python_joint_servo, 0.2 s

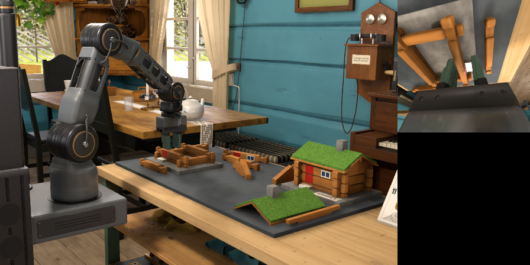R joints -12 15 113 0 52 -78, 456 86 98, 1 0 -100, -100 0 -1, 31. Torso joints 447. Base. Camera -503 -1430 487, 57 80 -19, 82 -58 0
arm.servo_j([-0.215, 0.261, 1.971, -0.006, 0.903, -1.353])
arm.gripper.move(0.031)
torso.move(0.447)
base.move(0.000, 0.000, 0.000)

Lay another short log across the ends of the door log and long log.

arm.servo_j([-0.243, 0.185, 2.097, -0.002, 0.857, -1.350])
